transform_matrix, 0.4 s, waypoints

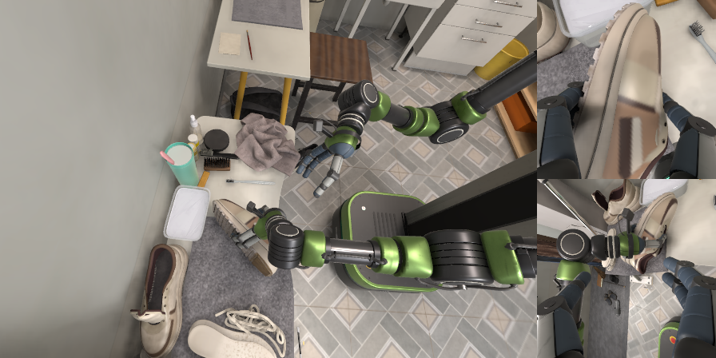R 599 42 859, 47 62 -63, 13 -76 -64, 100, tips 0 -59 146, 12 58 147, -12 58 147. L 745 120 664, 54 -12 -84, -46 -87 -17, 81, tips 0 50 145, 12 -46 147, -12 -51 146. Camera 753 314 1400, -8 -44 -90, -99 -6 12
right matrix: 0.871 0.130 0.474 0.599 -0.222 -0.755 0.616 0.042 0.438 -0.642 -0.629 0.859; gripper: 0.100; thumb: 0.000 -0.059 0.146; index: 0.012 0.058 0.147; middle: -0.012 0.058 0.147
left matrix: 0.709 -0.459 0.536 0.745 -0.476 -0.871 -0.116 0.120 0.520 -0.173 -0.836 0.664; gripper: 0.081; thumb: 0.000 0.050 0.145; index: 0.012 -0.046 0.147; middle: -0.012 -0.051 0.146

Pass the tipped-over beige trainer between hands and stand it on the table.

right matrix: 0.871 0.130 0.474 0.598 -0.222 -0.755 0.616 0.042 0.439 -0.642 -0.629 0.860; gripper: 0.101
left matrix: 0.784 -0.349 0.513 0.745 -0.293 -0.937 -0.190 0.125 0.547 -0.001 -0.837 0.736; gripper: 0.066; thumb: 0.000 0.023 0.142; index: 0.012 -0.024 0.144; middle: -0.012 -0.025 0.144
